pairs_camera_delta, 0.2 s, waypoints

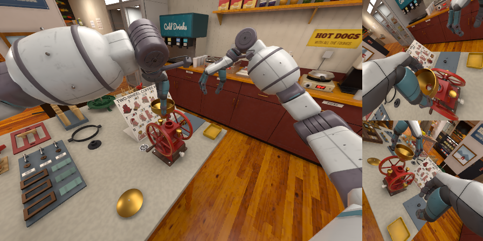R 163 -162 651, 0 79 61, -99 -9 11, 42, tips 22 27 153, 34 89 155, 9 90 155. L -78 -72 520, -1 80 60, 16 59 -79, 96, tips 22 -2 153, 34 -117 155, 9 -118 154. Base. Head -22 37. Camera 599, 0 -80 -61

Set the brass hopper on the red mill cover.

R: position x=+0 y=+0 z=-2 rotation rx=+0.1 ry=+0.0 rz=+0.1 grip=-1 thumb thumb_x=+0 thumb_y=-1 thumb_z=+0 middle middle_x=+0 middle_y=+1 middle_z=+0 | L: position x=+17 y=+2 z=+13 rotation rx=+0.5 ry=-1.2 rz=-0.9 grip=-15 thumb thumb_x=+1 thumb_y=-31 thumb_z=-1 index index_x=-1 index_y=+15 index_z=+1 middle middle_x=+0 middle_y=+16 middle_z=-1 | base forward=+0 left=+0 turn_left=+0.0
